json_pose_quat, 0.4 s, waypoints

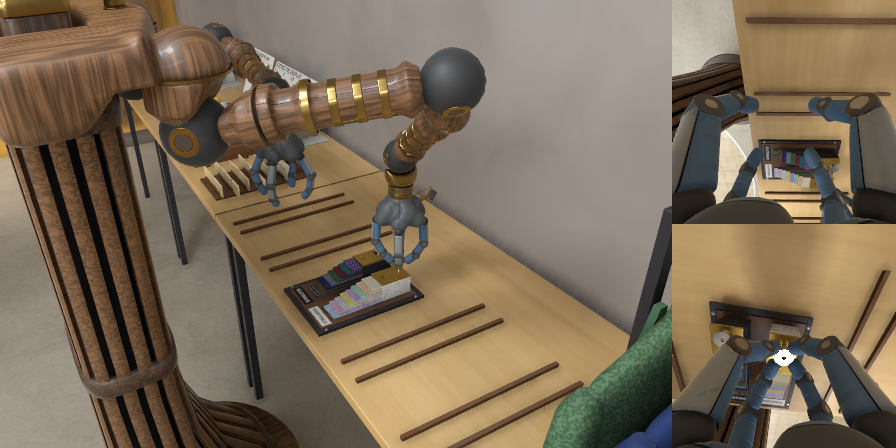R 566 -195 109, 0 0 -100, -62 -78 0, 23, tips 0 -21 179, 21 0 178, 0 22 179, -22 0 179. L 410 142 205, 0 0 -100, 73 68 0, 100, tips 0 60 179, 60 0 179, 0 -60 179, -60 0 179. Base. Camera -183 -1224 928, 42 76 -49, 86 -50 -4
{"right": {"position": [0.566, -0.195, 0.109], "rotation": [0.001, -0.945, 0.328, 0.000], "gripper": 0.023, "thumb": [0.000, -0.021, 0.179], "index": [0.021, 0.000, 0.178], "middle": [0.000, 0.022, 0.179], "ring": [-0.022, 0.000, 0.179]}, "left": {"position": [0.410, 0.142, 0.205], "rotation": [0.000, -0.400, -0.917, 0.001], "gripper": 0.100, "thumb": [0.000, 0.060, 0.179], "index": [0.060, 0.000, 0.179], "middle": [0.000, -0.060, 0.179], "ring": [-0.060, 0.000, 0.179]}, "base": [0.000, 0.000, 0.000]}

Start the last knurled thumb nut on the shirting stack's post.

{"right": {"position": [0.566, -0.195, 0.107], "rotation": [0.002, -0.943, 0.333, -0.001], "gripper": 0.008, "thumb": [0.000, -0.011, 0.174], "index": [0.010, 0.000, 0.173], "middle": [-0.001, 0.008, 0.172], "ring": [-0.010, -0.001, 0.173]}, "left": {"position": [0.409, 0.142, 0.205], "rotation": [0.003, -0.400, -0.917, 0.002], "gripper": 0.101}}
